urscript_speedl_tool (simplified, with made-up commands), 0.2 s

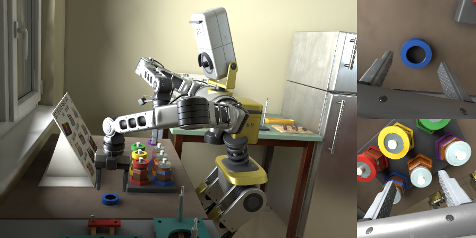R -44 378 1241, -2 100 -1, 22 1 98, 69. L -173 490 1013, 0 100 0, 100 0 5, 74. Base. Camera 544, 2 23 97, 99 -10 0

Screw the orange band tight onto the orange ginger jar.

right: speedl(in_tool([0.162, 0.217, 0.002, -0.02, -0.01, 0.25]), a=5)
right: rq_move(84)
left: speedl(in_tool([0.000, 0.000, 0.000, 0.00, 0.00, 0.00]), a=5)
left: rq_move(84)
set_base([0.000, 0.000, 0.00])
